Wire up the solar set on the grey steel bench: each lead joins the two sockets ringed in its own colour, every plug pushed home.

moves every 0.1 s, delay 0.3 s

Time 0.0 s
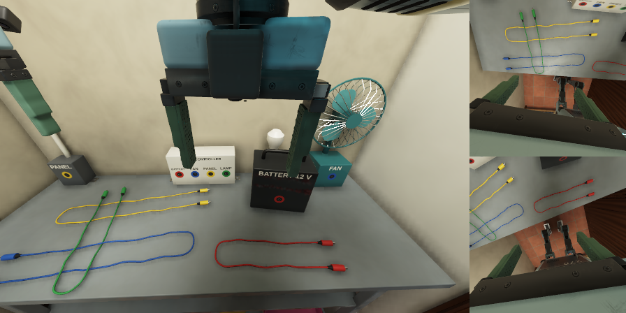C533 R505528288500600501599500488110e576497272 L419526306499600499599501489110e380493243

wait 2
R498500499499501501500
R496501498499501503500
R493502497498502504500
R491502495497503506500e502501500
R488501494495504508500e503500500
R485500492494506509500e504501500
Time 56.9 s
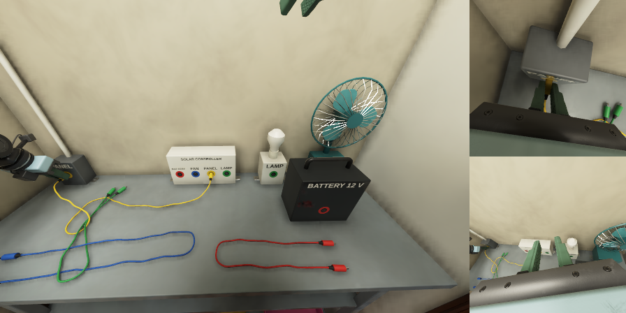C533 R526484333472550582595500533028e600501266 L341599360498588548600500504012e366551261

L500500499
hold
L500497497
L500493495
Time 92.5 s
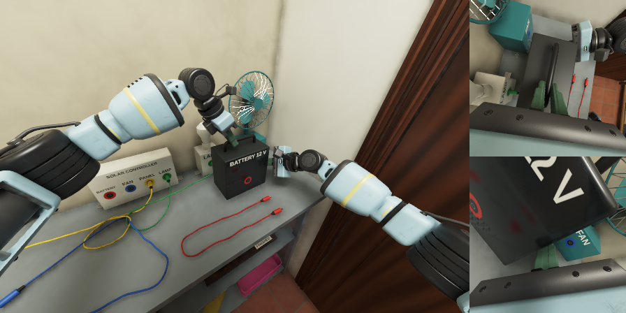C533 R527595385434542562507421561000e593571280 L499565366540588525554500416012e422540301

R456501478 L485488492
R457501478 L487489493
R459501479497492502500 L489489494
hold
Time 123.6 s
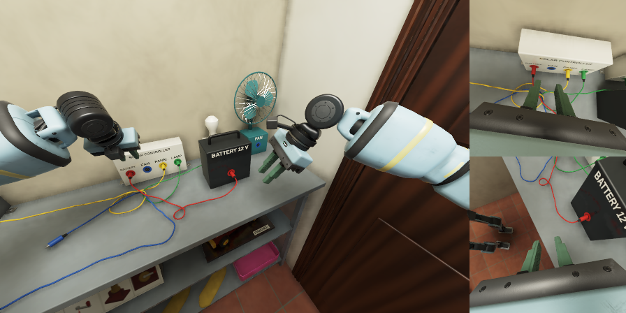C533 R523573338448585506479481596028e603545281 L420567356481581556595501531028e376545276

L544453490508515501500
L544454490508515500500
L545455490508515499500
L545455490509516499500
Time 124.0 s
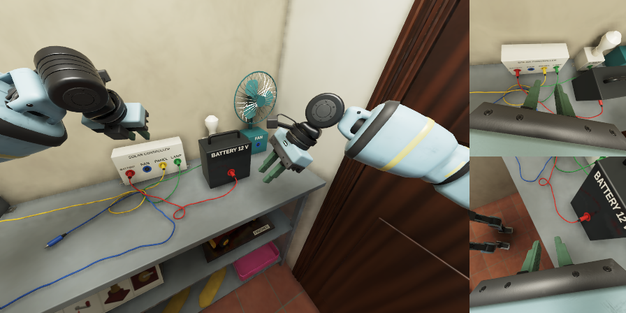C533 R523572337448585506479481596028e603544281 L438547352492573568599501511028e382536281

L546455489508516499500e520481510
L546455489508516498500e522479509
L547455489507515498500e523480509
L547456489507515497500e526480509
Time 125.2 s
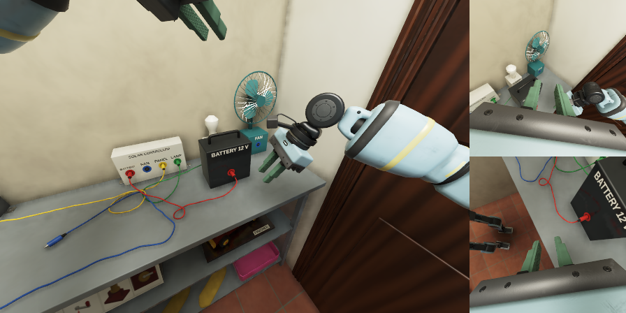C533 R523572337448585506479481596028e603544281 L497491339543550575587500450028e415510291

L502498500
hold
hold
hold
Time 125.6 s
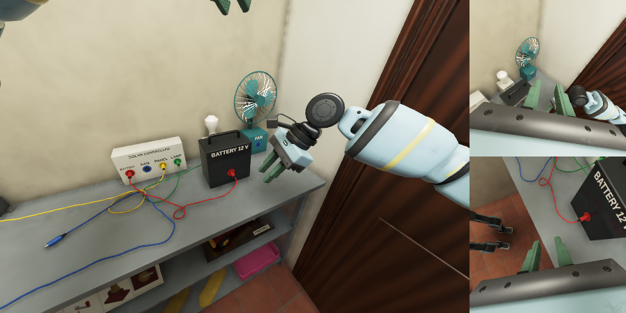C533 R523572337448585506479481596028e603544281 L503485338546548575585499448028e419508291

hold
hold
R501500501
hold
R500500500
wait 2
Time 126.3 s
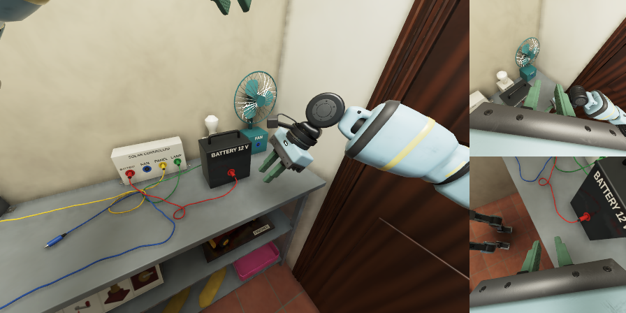C533 R523572338448585506479481596028e603544281 L503485338546548575585499448028e419508291

B501503507
B502507519
B504513533
B505518546
B506522556
B507525565
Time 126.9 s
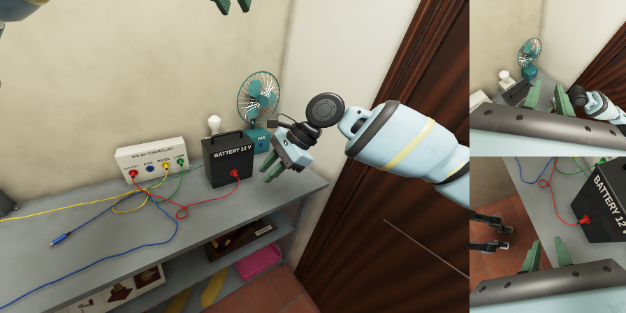C533 R523572338448585506479481596028e600544283 L503485337546548575586499448028e416508291

B507527571
B507529574
B507529575
B507529574
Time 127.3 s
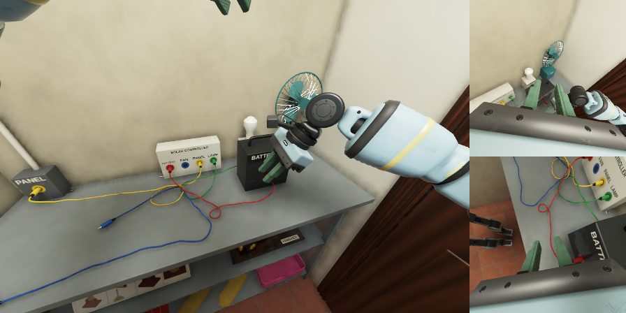C533 R523572337448585506479481596028e599544284 L503485338546548575585499448028e415508290

B507527570
B507524562
B506520553
B504516542
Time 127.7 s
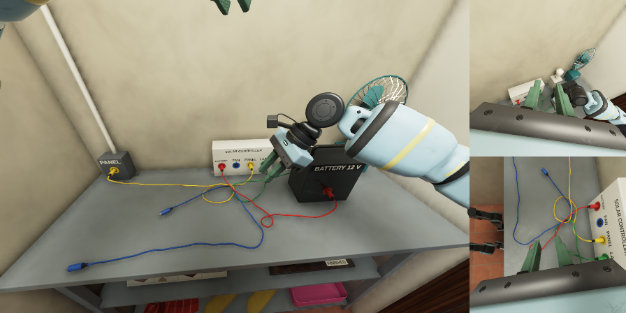C533 R523572337448585506479481596028e600544284 L503485338546548575585499448028e415508290

B503511530
B502506516
hold
hold
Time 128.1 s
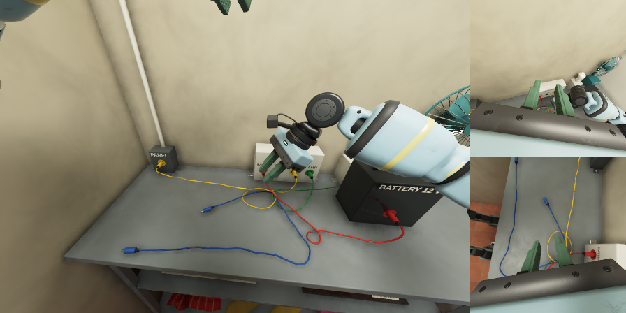C533 R523572337448585506479481596028e602544282 L503485338546548574585499448028e418508291

hold
hold
hold
hold
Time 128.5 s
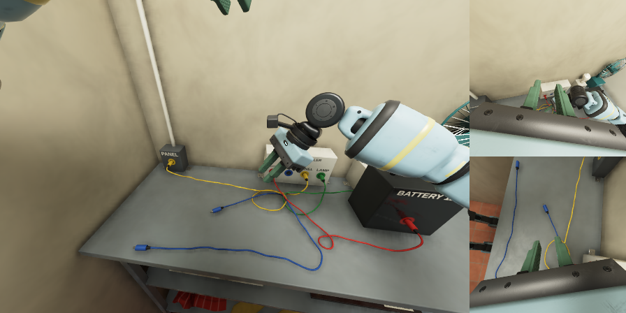C533 R523572338448585506479481596028e603544281 L503485337546548575585499448028e419508291

hold
R492508500498498499500
R483516500495495499500
R473526500493492498500
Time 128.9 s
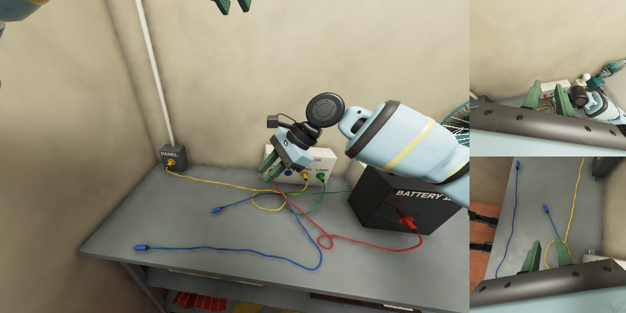C533 R523572337448585506479481596028e603544281 L503485338546548575585499448028e419508291

R467531501492491498500
R461536501492491498500
R459538502493492498500
R462535503495494498500e452511509
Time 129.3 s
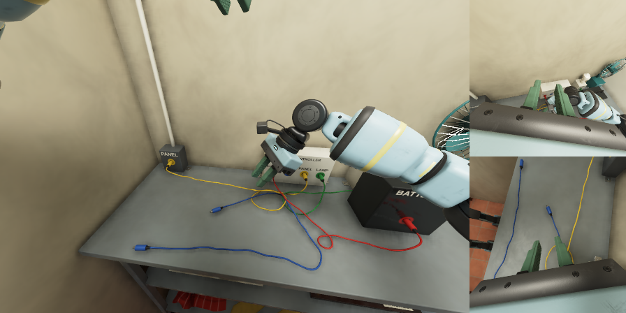C533 R515580337450586495471489595028e591549286 L503485338546548575585499448028e419508291

R468529503497496499500e459508506
R477521503
R485514502
R493506502500500500500
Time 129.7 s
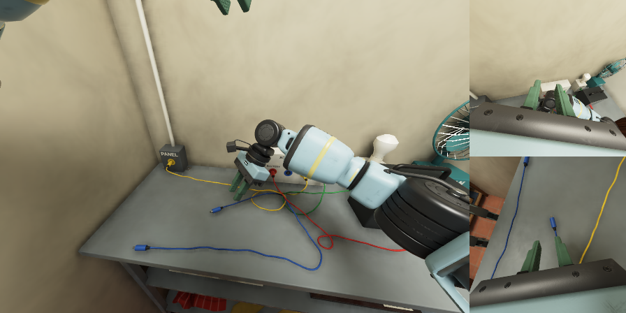C533 R498596338454587481461499592028e571554290 L503485338546548575585499448028e419508291

hold
hold
R500500500
hold
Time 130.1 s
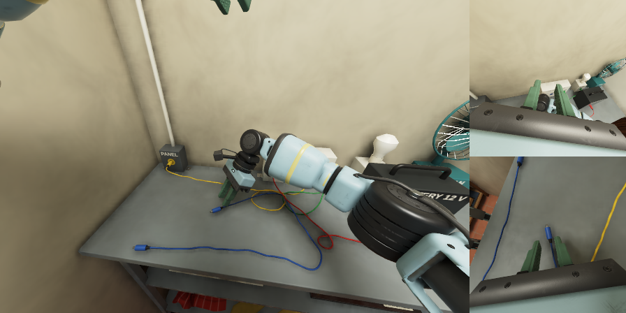C533 R493601339454587480459500591028e565556290 L503485337546548575585499448028e419508291

hold
R496505499500499500500
R491510497
R487514496500498500500
R487516496
R490516497500499500500
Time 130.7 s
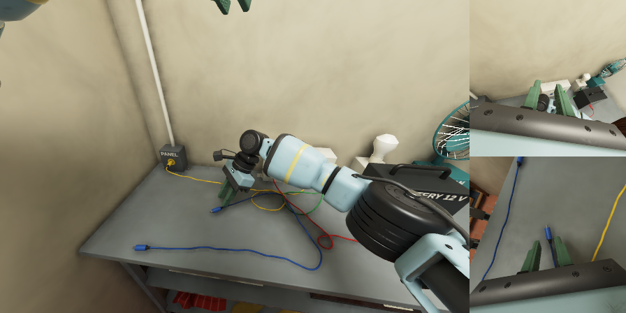C533 R491602339454587479459500591028e564557290 L503485337546548575585499448028e419508291

R494514498
R496510499
R498507499
hold
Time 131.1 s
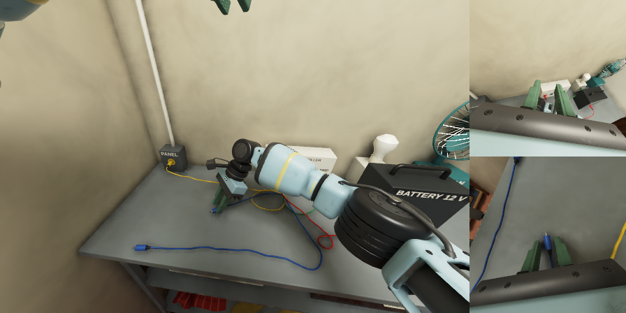C533 R487609337455587478457500590028e560560290 L503485338546548575585499448028e419508291

hold
hold
R499506499499499500472
hold
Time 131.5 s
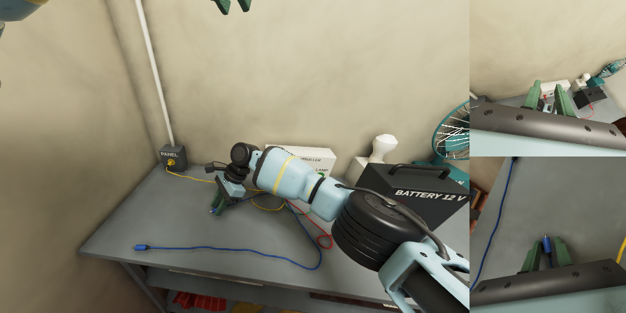C533 R486610337455587479457499590028e560561290 L503485337546548575585499448028e419508292

hold
R499506497499500499500
hold
hold
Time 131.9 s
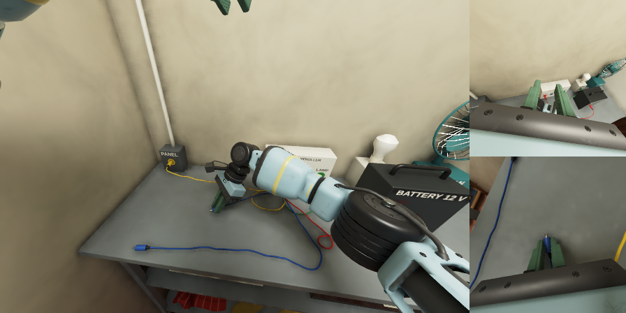C533 R486610338454586479457499590013e559561289 L503485338546548575585499448028e419508291

R501503497
R504498499
R508489502499500499500
R513478505500502500500
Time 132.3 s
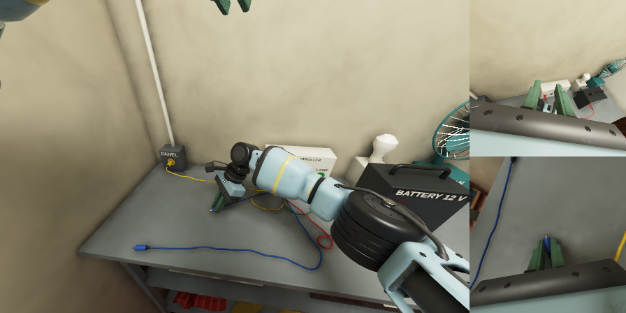C533 R486610338454586479457499590012e560561290 L503485338546548575585499448028e419508291

R518472506500507500500e523484502
R523470507500516500500e536483501
R525473506499522499500e540487498
R524478505499524500500e539489496
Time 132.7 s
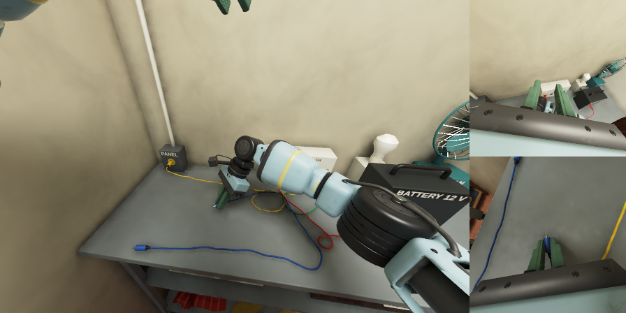C533 R491602339454587481461500592012e565557290 L503485337546548575585499448028e419508291

R522482504500523500500
R523485504500523500500
R523487504500524500500
R523490504499524499500
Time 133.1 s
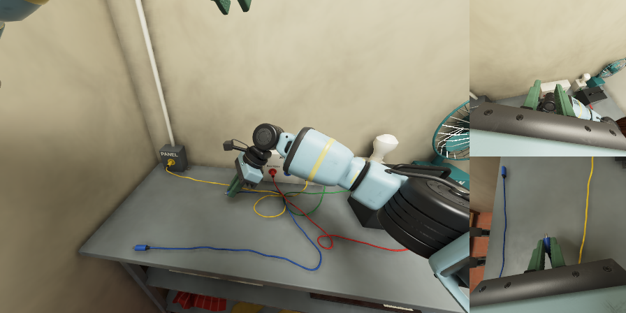C533 R501592342450587497494500600012e582552289 L503485338546548575585499448028e419508291

R522493503499524499500
R522494504500524500500e523488491
R522496504500524500500
R523497504500524499500
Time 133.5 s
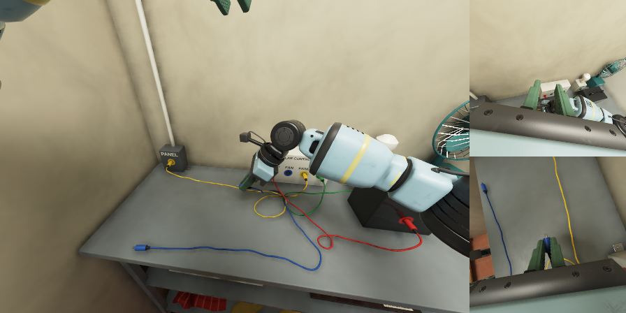C533 R511587343452587514529501596012e594548285 L503485338546548575585499448028e419508291

R522500504500524499500
R522501505500524500500
R521502505500524500500
R522504505500524500500
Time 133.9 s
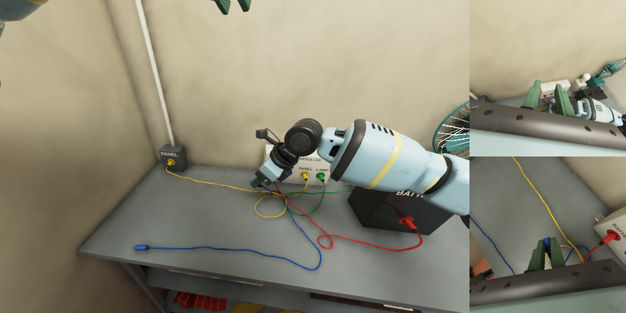C533 R521586345460587530561500580012e602544281 L503485337546548575585499448028e419508291

R522506505500524499500e506494496
R521507506500524499500e504494497
R520508506500524500500e503498498
R520509507500524500500e500500500
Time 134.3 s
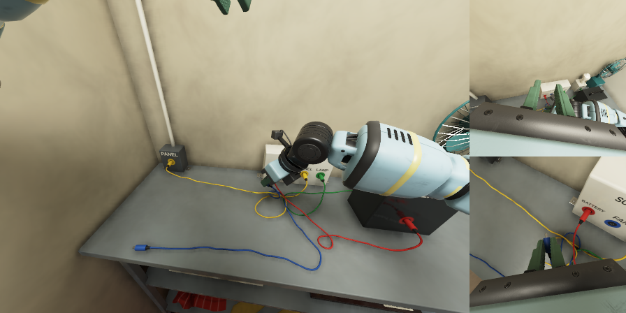C533 R530588347473587542584501554012e607542279 L503485337546548575585499448028e419508291

R521510508500524500500e500501500
R521512509500524500500e497503502
R521515509500522499500e497504502
R519515510500519499500
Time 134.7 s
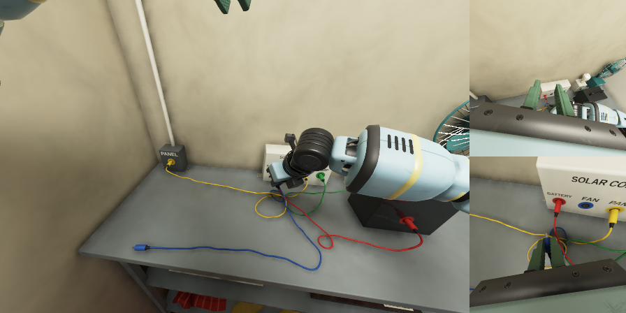C533 R538591350489587549598501521012e607541279 L503485337546548575585499448028e419508291

R516514510500515500500
R513511508500509500500
R509507505500504500500
R504503503
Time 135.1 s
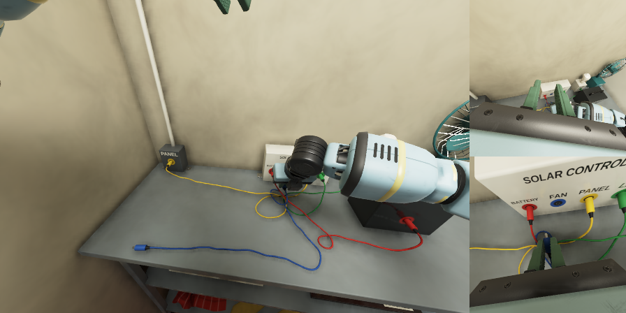C533 R547597354503587550600501493012e605544280 L503485337546548575585499448028e419508291

hold
hold
hold
hold
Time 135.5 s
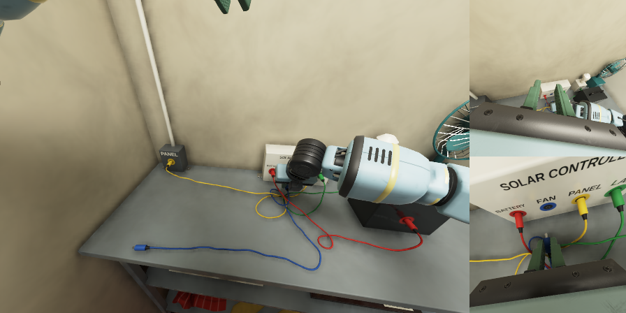C533 R549599356505587549599501489012e605545280 L503485337546548575585499448028e419508291

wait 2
R504498506501501500500
R508496513
R509496516
R508497516500500499500
R507497515
